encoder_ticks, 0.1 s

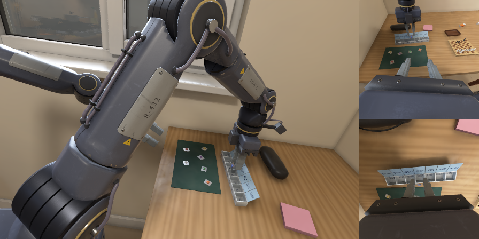R joints 34 20 -29 86 -1 58 36, 288 -606 58, 0 -1 -100, -99 10 0, 22. L joints -22 65 46 88 -7 19 -61, 305 -345 135, -22 -84 -49, -95 30 -9, 45. Torso joints 416. Camera -161 -328 452, 87 -15 -48, -10 -99 12
2437,2270,1718,3032,2036,2707,2459,22,1794,2785,2571,3049,1964,2264,1351,45,416

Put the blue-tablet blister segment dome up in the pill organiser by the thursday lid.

2454,2282,1722,3043,2052,2684,2442,20,1794,2785,2571,3049,1964,2264,1351,45,416
